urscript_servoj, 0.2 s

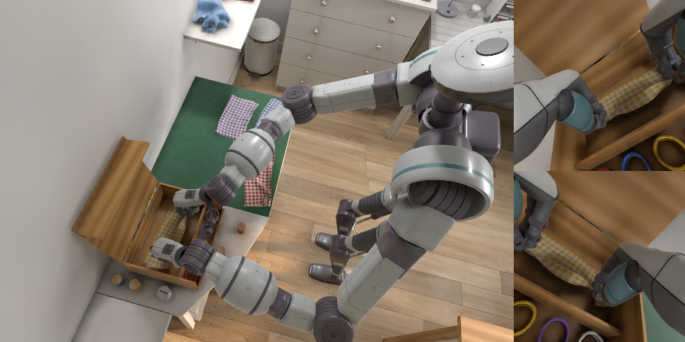R joints 76 -2 -84 70 19 -72 76, 746 287 49, 8 2 -100, 99 8 8, 0, tips 21 46 154, 30 63 155, 6 59 154. L joints 32 43 -11 92 38 -58 11, 739 464 53, 8 -1 -100, -100 1 -8, 0, tips 21 -47 154, 30 -63 155, 6 -61 154. Torso joints 521. Base. Camera 440 741 1328, 7 -49 -87, -95 -29 9
servoj([1.3340, -0.0425, -1.4726, 1.2266, 0.3349, -1.2547, 1.3261]) # right
rq_move(255) # right
set_thumb([0.021, 0.046, 0.154]) # right
set_index([0.030, 0.063, 0.155]) # right
set_middle([0.006, 0.059, 0.154]) # right
servoj([0.5608, 0.7549, -0.1871, 1.6086, 0.6679, -1.0119, 0.1846]) # left
rq_move(255) # left
set_thumb([0.021, -0.047, 0.154]) # left
set_index([0.030, -0.063, 0.155]) # left
set_middle([0.006, -0.061, 0.154]) # left
set_torso([0.521])
set_base([0.000, 0.000, 0.0000])

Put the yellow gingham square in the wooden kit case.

servoj([1.3398, -0.0412, -1.4794, 1.2247, 0.3509, -1.2490, 1.3303]) # right
set_thumb([0.022, 0.057, 0.150]) # right
set_index([0.030, 0.055, 0.152]) # right
set_middle([0.006, 0.058, 0.153]) # right
servoj([0.5641, 0.7582, -0.1917, 1.6038, 0.6838, -1.0190, 0.1740]) # left
set_thumb([0.022, -0.059, 0.150]) # left
set_index([0.029, -0.055, 0.152]) # left
set_middle([0.006, -0.058, 0.153]) # left
